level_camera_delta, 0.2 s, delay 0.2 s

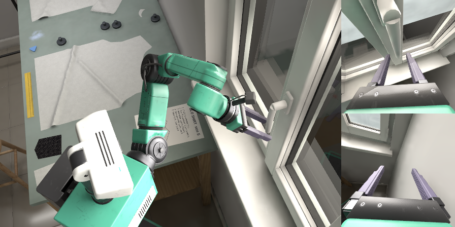R -99 940 10, 86 50 8, 20 -19 -96, 80. L 180 853 495, 73 69 1, 2 0 -100, 46. Camera 2265, -8 83 55, 100 10 0

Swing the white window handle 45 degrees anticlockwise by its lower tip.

R500500501500500500500 L514503503500500499500
